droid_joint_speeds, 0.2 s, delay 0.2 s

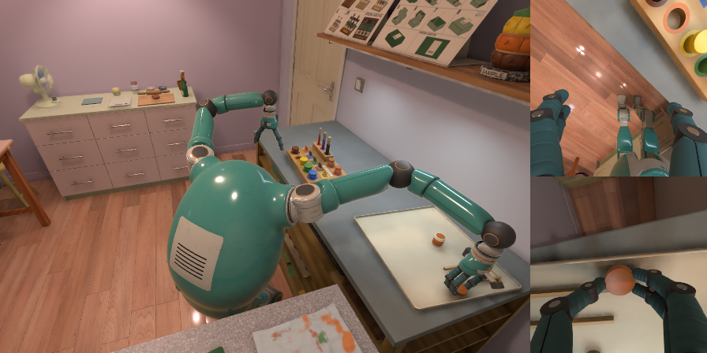R joints 122 66 107 81 76 84 -70, 205 -728 30, 1 0 -100, -67 75 0, 32, tips 0 -25 145, 12 25 147, -12 24 147. L joints 127 68 -72 102 -71 100 -26, 494 164 149, 0 0 -100, 0 -100 0, 126, tips 0 75 145, 12 -74 147, -12 -74 147. Torso joints 361. Base. Camera -563 -483 796, 70 44 -56, 54 -84 1

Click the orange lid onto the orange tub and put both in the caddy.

[0.01, 0.00, -0.03, 0.00, 0.00, 0.02, 0.00, 0.86, 0.000, -0.009, 0.004, 0.000, 0.004, 0.005, 0.000, 0.000, 0.000, 0.00, 0.00, 0.00, 0.00, 0.00, 0.00, 0.00, 0.00, 0.000, 0.000, 0.000, 0.000, 0.000, 0.000, 0.000, 0.000, 0.000, 0.000, 0.000, 0.000, 0.00]
